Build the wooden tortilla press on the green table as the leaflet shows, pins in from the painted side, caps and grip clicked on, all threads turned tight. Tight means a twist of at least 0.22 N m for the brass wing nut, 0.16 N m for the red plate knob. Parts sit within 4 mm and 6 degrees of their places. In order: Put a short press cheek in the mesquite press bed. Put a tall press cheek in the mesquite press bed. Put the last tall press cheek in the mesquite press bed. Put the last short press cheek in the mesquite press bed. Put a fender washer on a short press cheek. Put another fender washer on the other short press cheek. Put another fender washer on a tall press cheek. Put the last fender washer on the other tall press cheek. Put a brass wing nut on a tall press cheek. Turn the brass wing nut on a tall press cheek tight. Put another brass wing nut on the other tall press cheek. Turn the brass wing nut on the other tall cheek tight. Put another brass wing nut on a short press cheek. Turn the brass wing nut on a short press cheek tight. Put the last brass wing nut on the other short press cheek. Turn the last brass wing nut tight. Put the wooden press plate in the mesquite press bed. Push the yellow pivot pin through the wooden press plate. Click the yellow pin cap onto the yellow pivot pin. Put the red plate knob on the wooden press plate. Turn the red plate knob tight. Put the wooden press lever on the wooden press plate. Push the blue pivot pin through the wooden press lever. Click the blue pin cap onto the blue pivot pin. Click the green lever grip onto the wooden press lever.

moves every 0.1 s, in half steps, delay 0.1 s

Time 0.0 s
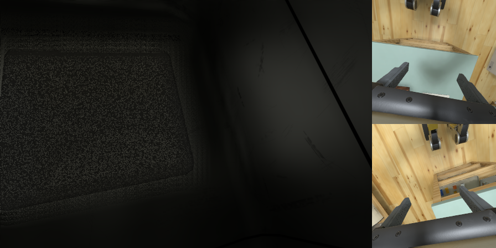C511 R536575328500600500401500484110e601532301 L444554340500600500401500484110e417515275

hold
R500496500 L500496500
R500488500e500488500 L500488500e500488500
R500476500e500474500 L500476500e500474500
R500464500e500464500 L500464500e498462499
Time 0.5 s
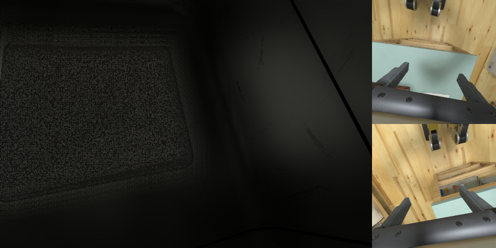C511 R536573328500600500401500484110e601531301 L444552340500600500401500484110e417515275

R500456500e500458500 L500456500e500458500
R500446500e498454499 L500446500e504456501
R500450500e498456499 L500450500e504458501
R500458500e500458500 L500456500e502458501
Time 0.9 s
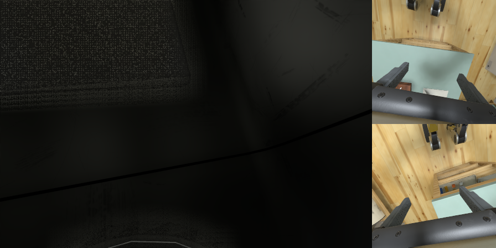C511 R536563328500600500401500484110e601522301 L444542340500600500401500484110e418506275

R500462500e500458500 L500460500e500458500
R500458500e500458500 L500458500e500458500
R500456500e500458500 L500458500e500458500
R500460500e500458500 L500460500e498458499
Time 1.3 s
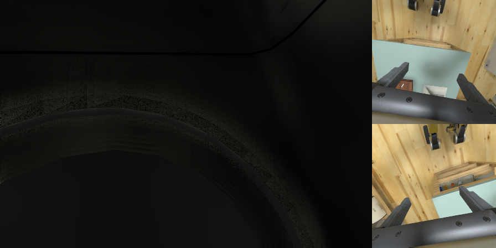C511 R536554328500600500401500484110e601513301 L444533340500600500401500484110e418497275

R500460500e500458500 L500460500e498458499
R500460500e500458500 L500460500e500458500
R500458500e500458500 L500458500e500458500
R500458500e500458500 L500456500e500458500
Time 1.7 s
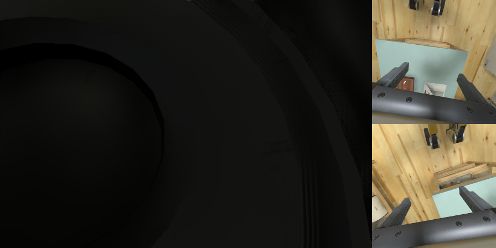C511 R536545328500600500401500484110e601504301 L444524340500600500401500484110e418488275

R500456500e500458500 L500458500e500458500
R500458500e500460500 L500460500e500458500
R500460500e500460500 L500460500e500458500
R500462500e500460500 L500460500e500458500
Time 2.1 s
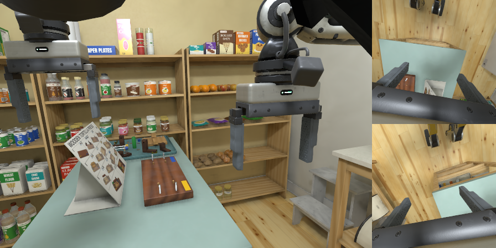C511 R536536328500600500401500484110e601495301 L444515340500600500401500484110e418479275

R500468500e502460501 L500466500e496460499
R500478500e502468501 L500478500e494468500
R500490500 L500490500e496484499
hold
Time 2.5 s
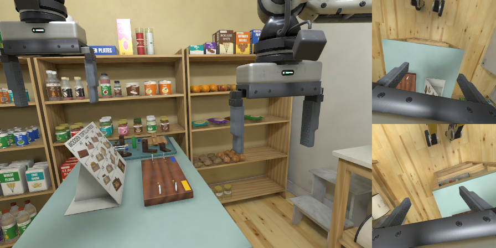C511 R536530328500600500401500484110e601487301 L444509340500600500401500484110e417471275

hold
hold
hold
E499500
E485503
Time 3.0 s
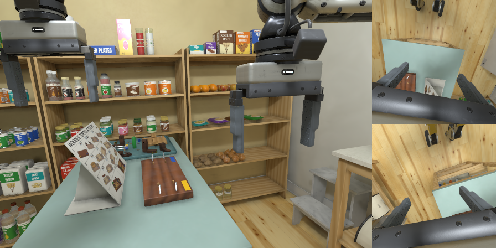C511 R536530328500600500401500484110e601487301 L444509340500600500401500484110e417470275

E457508
E422515
E391521
E372525
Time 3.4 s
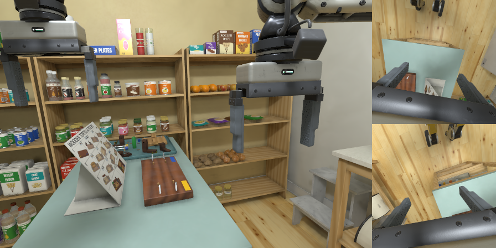C511 R536530328500600500401500484110e601487301 L444509340500600500401500484110e417470275

E367526
E379523
E405518
E442511
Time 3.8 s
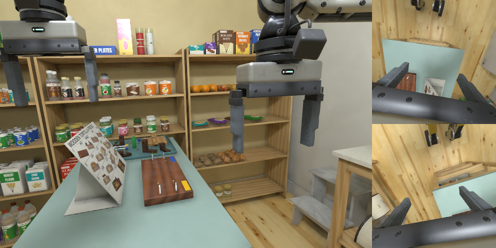C511 R536530328500600500401500484110e601487301 L444509340500600500401500484110e417470275

hold
hold
hold
hold
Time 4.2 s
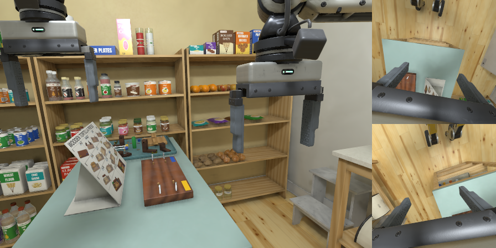C511 R536530328500600500401500484110e601486301 L444509340500600500401500484110e417470275

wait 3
B500500497
B501500491
B502500483
B503500477
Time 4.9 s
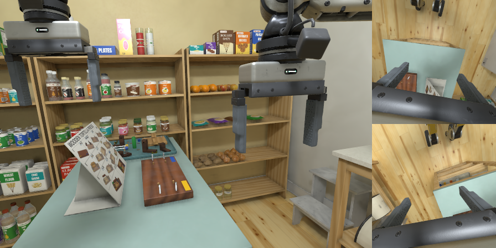C511 R537530328500600500401500486110e602486300 L446509341500600500401500486110e418470276

L501500502 B503500470
B504500464
R502500499 B505500458
B505500452
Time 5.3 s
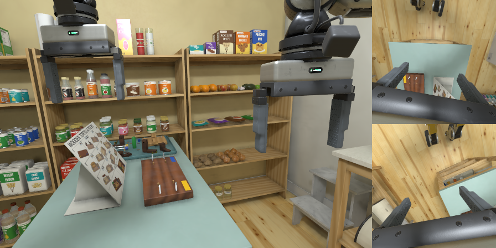C511 R546530326500600500400500495110e607487293 L456509348500600500400500495110e422470285

L501500502 B505499446
B506499441
L503500500 B507500437
R501500501 B508500432
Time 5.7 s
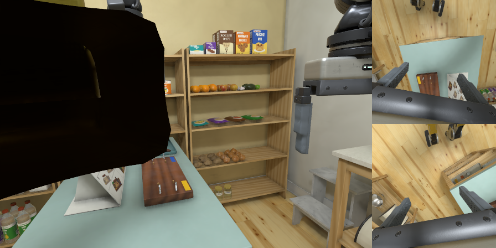C511 R561530320500600500401500512110e616487278 L476509357500600500401500512110e431470300

B508500428
B508499424
R501500498 B508499421
L501500498 B509499419
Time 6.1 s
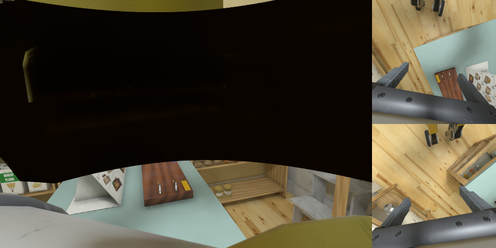C511 R579530310500600500406500533110e623487257 L504509364500600500406500533110e447470318

B509500417
B509500415
B509499414
B510499414
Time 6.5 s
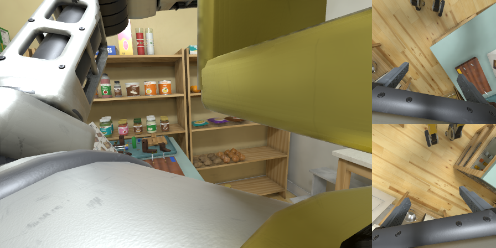C511 R595530293500600500417500555110e625487232 L536509365500600500417500555110e470470333

B510499414
B509499414
B509499416
B509500418
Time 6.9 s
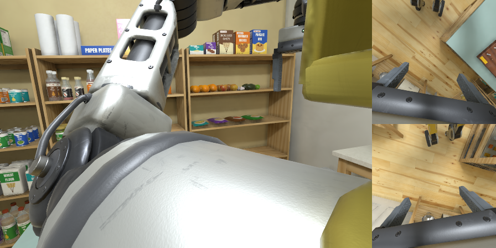C511 R608530272500600500434500575110e621487205 L569509357500600500433500575110e497470343

B509500420
B508499422
B508499425
B507499430
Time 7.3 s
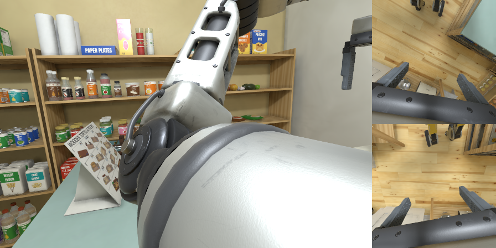C511 R615530251500600500453500588110e611487182 L596509342500600500453500588110e523470346

B507500434
B507500439
B506500443
B506500449
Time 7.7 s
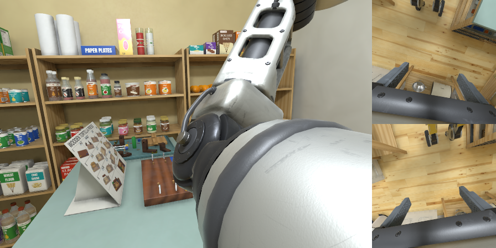C511 R616530233500600500471500596110e599487165 L616509326500600500471500596110e545470343

L498498501 B505500454
B504500461
L499500503 B503499467
B503500473
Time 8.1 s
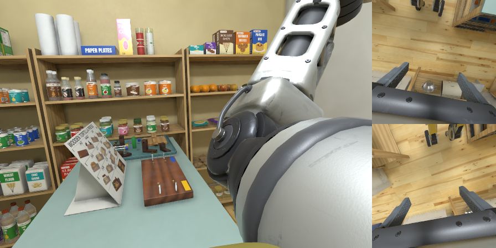C511 R615530220500600500483500599110e589487155 L626509313500600500483500599110e560470339

R501500502 B502500480
B502500487
L499500503 B501500494
B501500499
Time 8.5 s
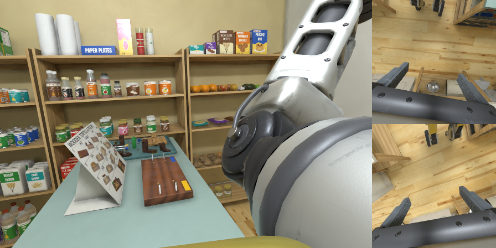C511 R614530216500600500489500599110e584487151 L630509307500600500489500599110e566470336

B503500504
B507500507
B512500511
B515500514
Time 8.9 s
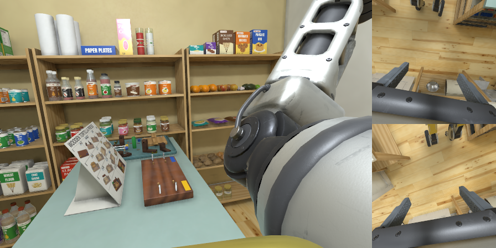C511 R616530217500600500487500599110e586487152 L631509309500600500487500599110e567470337

B518500518
B522501521
R501500502 L498500501 B525501525
B528501528
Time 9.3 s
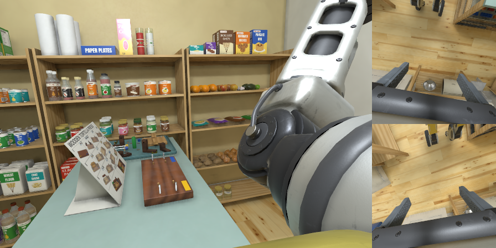C511 R626530224500600500482500598110e598487157 L636509316500600500482500598110e570470340

R501500502 B532500531
L500500500 B535501534
B538501537
B541502541
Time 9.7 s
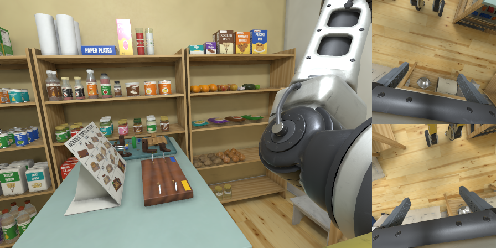C511 R642530236500600500473500596110e620486166 L643509329500600500472500596110e575470347

B544502544
B547502546
B550502549
B553502552
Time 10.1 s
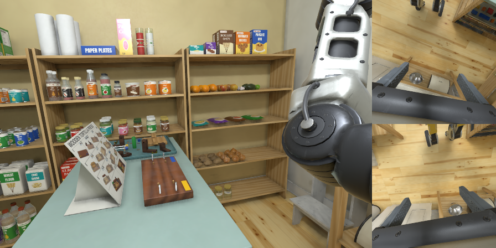C511 R662530256500600500460500592110e648486183 L650509348500600500460500592110e580470356

R501500502 B555503554
L498500502 B557503557
L498500502 B560503559
B562503561
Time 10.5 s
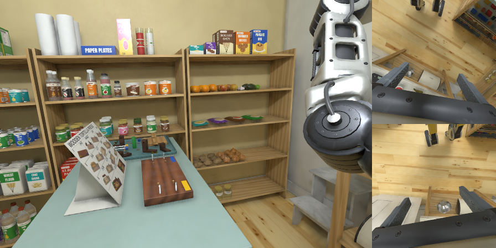C511 R683530284500600500446500584110e680486209 L656509373500600500445500584110e585470369

B564504563
B566504565
R498500502 B568504567
B570505569
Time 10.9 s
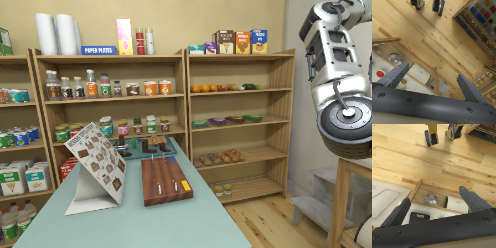C511 R700530320500600500431500572110e711486245 L657509403500600500431500572110e588470385

B571505571
B573505572
B574505573
B575505573
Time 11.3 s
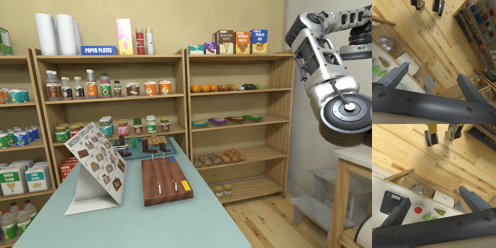C511 R711530364500600500417500556110e738486292 L652509435500600500417500556110e588470403

B575505574
B576505576
B577505577
B578505576
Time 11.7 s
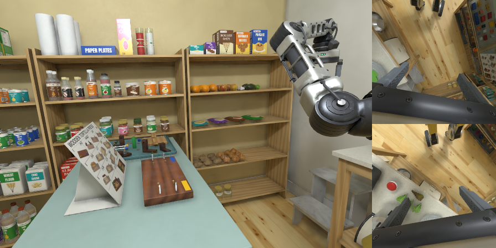C511 R713530410500600500407500536110e755486346 L639509467500600500407500536110e584470422

B578506576
B578506577
B577506577
B577505577
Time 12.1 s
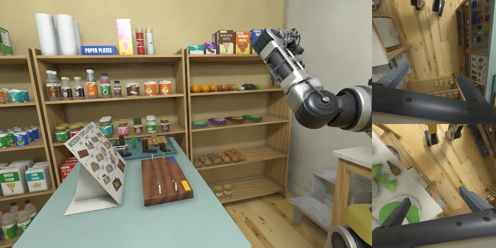C511 R704530458500600500401500514110e759486405 L619509496500600500401500514110e576470440

L499500499 B577505576
B577505575
B576505575
B575505574
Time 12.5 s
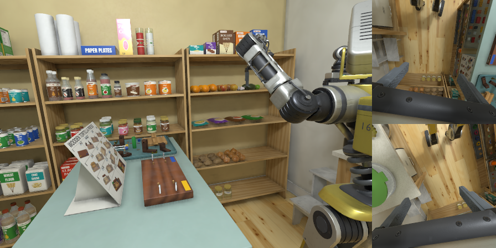C511 R685530502500600500400500491110e750486463 L594509520500600500400500491110e564470455

B574505573
B572505572
B571505571
B570504569
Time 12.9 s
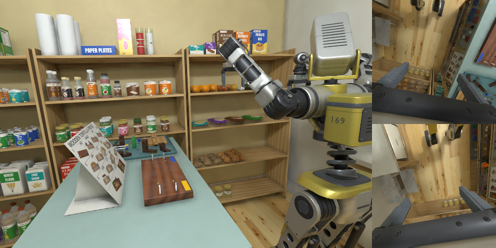C511 R657530538500600500405500470110e729486515 L564509536500600500405500470110e550470467

B568504567
B566504565
B564504564
B563503562
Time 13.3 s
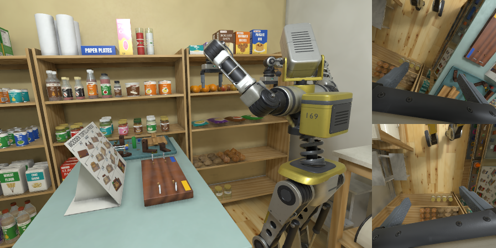C511 R626530566500600500412500452110e701486557 L535509545500600500413500451110e534470474

L500500500 B561503559
B558503557
B555503555
B553503552
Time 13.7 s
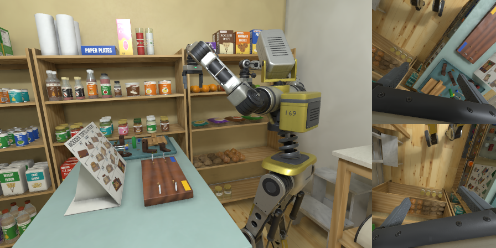C511 R594530585500600500422500437110e669486590 L508509549500600500422500437110e519470479

B550502549
B547502547
B544502544
B542501541
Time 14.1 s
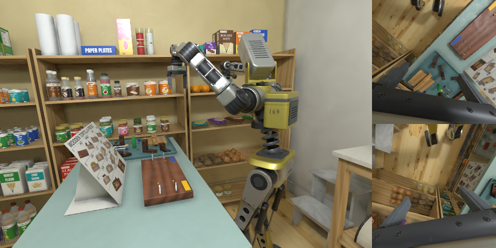C511 R565530596500600500432500426110e638486613 L486509548500600500432500426110e507470480

L500500500 B539501538
B535501535
B532501532
B529501528
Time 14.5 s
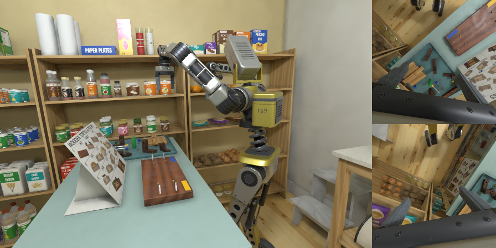C511 R543530602500600500441500419110e612486627 L469509545500600500441500419110e497470480

R502500501 B526501525
B522500522
B518500518
L502498501 B515500515
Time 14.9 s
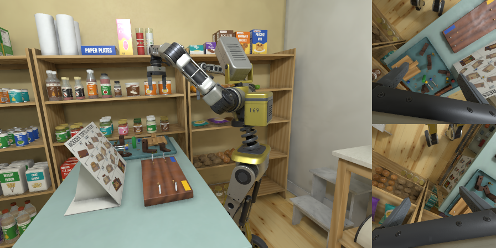C511 R528530604500600500447500415110e593487634 L458509542500600500447500415110e490470479

B511500511
B508500508
L502500501 B504500504
hold
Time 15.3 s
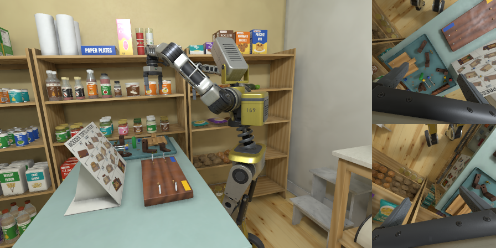C511 R521530605500600500449500414110e585487637 L454509541500600500450500414110e487470479

B500500502
B500500504
R500500500 B501500506
B501500508
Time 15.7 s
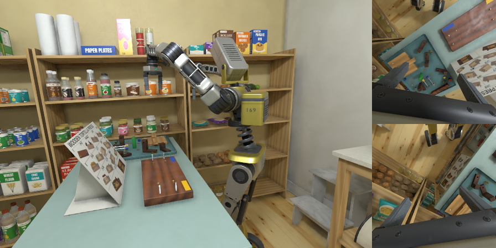C511 R521530604500600500450500413110e584487638 L454509540500600500450500413110e487470479

B501500511
B501500513
B501500514
B501500514
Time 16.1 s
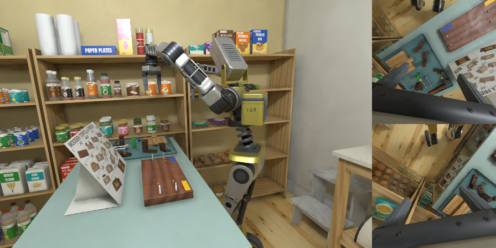C511 R518530602500600500453500412110e580487638 L453509536500600500453500412110e488470476

B500500515
B500500517
B501500518
B501500518
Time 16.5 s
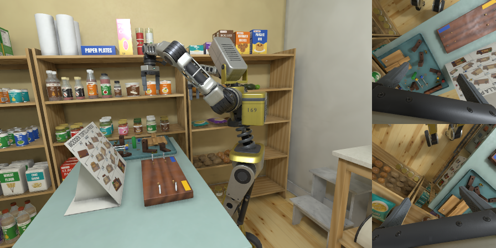C511 R514530600500600500457500410110e574487638 L452509530500600500457500410110e490470472

B501500517
B501500517
B501500516
B501500515
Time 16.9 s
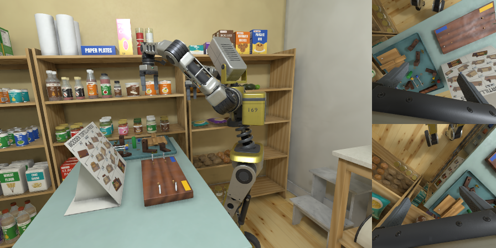C511 R509530596500600500462500407110e568487638 L451509524500600500462500407110e492470468

B501500514
B500500513
B500500511
B500500509
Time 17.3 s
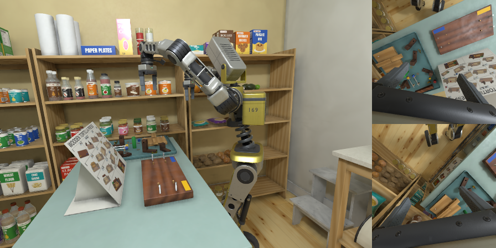C511 R506530594500600500466500406110e563487638 L451509519500600500466500406110e494470465

B501500507
B501500505
hold
hold
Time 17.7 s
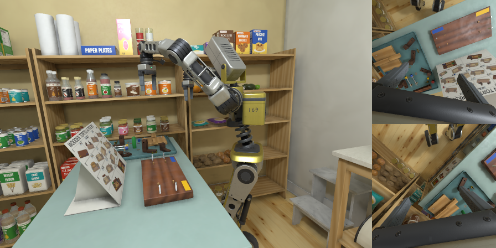C511 R504530593500600500468500405110e560487637 L450509517500600500468500405110e496470463

hold
hold
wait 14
R476500493500490500480 L505510496500480500460
R452500487500478500500 L511520493500456500460
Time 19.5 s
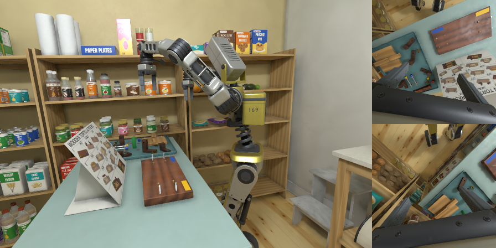C511 R504530593500600500468500405110e560487638 L451509517500600500468500405110e496470463

R433500480500470500500 L513528489500442500460e502504473
R425500478500466500500 L516530489500434500460e497510470
R422502478500464500500 L516532489500430500460e497510470
R422504478500464500500 L516532489500430500465e499510471
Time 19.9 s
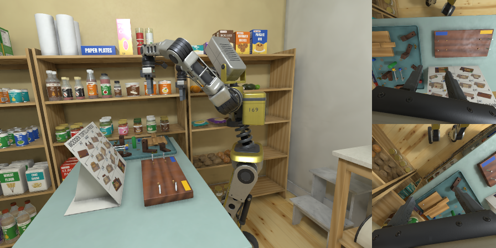C511 R491530589500600500487500401090e548486632 L453514515500600500506500400035e496471458

R422512478501464503500 L517532487500430500500e496512472
R424524479501466503500 L519532488501430498500e494516471
R436538482499472502500 L518532490500430500500e497514475
R452552487500478500500 L518532490500430500500e497516475
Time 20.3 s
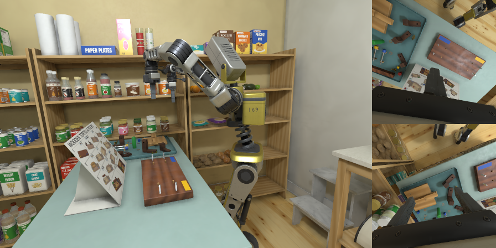C511 R475532584500600500513500401090e535488623 L457521512500600500555500416000e495474452

R469562493501486503500 L518530490500428500500e500512477
R484566495501492503500 L517530487500428500500e498514476
R494568499 L516530489500430500500e499512478
R498568499 L516532489500430500500e496518476
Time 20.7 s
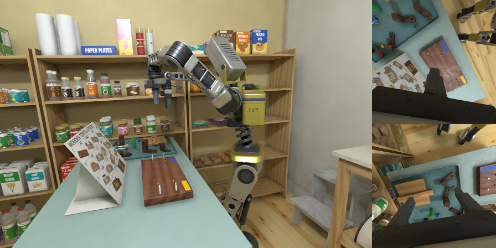C511 R468545582500600500525500403090e529494620 L461528510500600500589500455000e495476447

R500568500 L516532489500430500500
R500568500 L519532488500430500500e501512479
R500570500 L519530488500428500500e501514479
R500570500 L516532489500428500500e496518479
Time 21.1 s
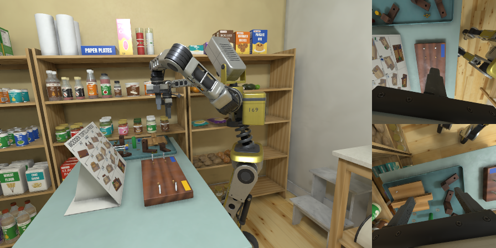C511 R467560582500600500525500403090e527500622 L464535508500600500600500505000e495479442

R500568500 L516532489500430500500e495518481
R500568500 L516530489500434500500e502510485
R500570500 L512524491500446500500
R500568500 L510516495500462500500
